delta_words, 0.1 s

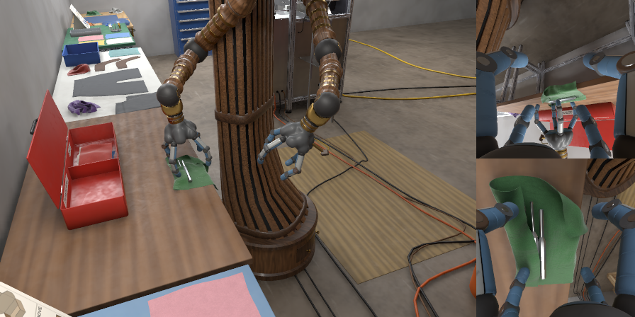R -217 708 1201, 15 99 7, 91 -11 -40, 150, tips 0 -86 179, 84 0 179, 0 84 179, -86 -1 179. L 115 666 1105, -55 82 15, 36 40 -84, 119, tips 0 70 179, 70 0 179, 0 -69 179, -69 0 179. Base. Camera 1599, -2 51 86, 100 3 0

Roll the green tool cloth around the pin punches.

R right 5 down 3 away 1 tipright 1 close 2t500501500i500500500m500500500r501501500 L right 0 open 1t500500500i500500500m500500500r500500500 B500500500
